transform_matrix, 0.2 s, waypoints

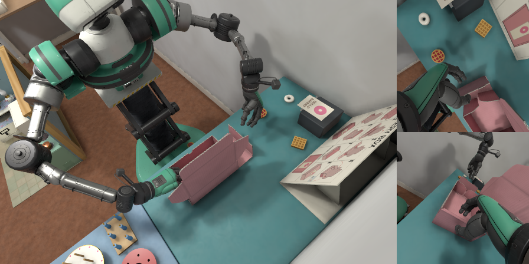R 502 -107 811, -5 30 -95, 3 95 30, 32, tips 15 23 124, 23 70 125, 6 70 126, -10 40 66, -21 39 60. L 518 236 854, 18 -73 -66, -2 -67 74, 40, tips 15 -20 124, 24 -74 125, 6 -74 125, -10 -41 66, -21 -39 60. Camera 921 -145 1633, -53 23 -82, 60 78 -17
right matrix: -0.998 0.029 -0.047 0.502 0.014 0.955 0.297 -0.107 0.053 0.296 -0.954 0.811; gripper: 0.032; thumb: 0.015 0.023 0.124; index: 0.023 0.070 0.125; middle: 0.006 0.070 0.126; ring: -0.010 0.040 0.066; little: -0.021 0.039 0.060
left matrix: 0.983 -0.017 0.182 0.518 0.124 -0.669 -0.733 0.236 0.134 0.743 -0.656 0.854; gripper: 0.040; thumb: 0.015 -0.020 0.124; index: 0.024 -0.074 0.125; middle: 0.006 -0.074 0.125; ring: -0.010 -0.041 0.066; little: -0.021 -0.039 0.060

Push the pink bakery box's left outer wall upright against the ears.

right matrix: -0.998 0.030 -0.047 0.503 0.014 0.955 0.297 -0.103 0.054 0.296 -0.954 0.788; middle: 0.006 0.070 0.125; little: -0.021 0.039 0.059
left matrix: 0.974 -0.017 0.227 0.522 0.115 -0.825 -0.553 0.196 0.197 0.565 -0.801 0.865; thumb: 0.015 -0.019 0.124; index: 0.024 -0.075 0.125
